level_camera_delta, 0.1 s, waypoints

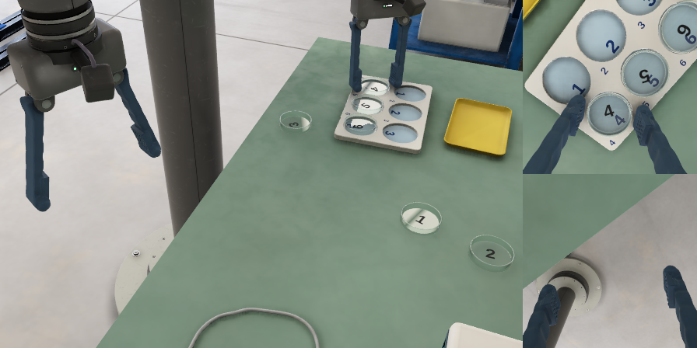R -186 392 485, 0 100 0, -75 0 -67, 124. L 208 507 888, 3 99 -14, -98 0 -19, 60. Camera 535, 0 64 77, 100 0 0

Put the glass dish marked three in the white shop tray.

L493477495499500500500
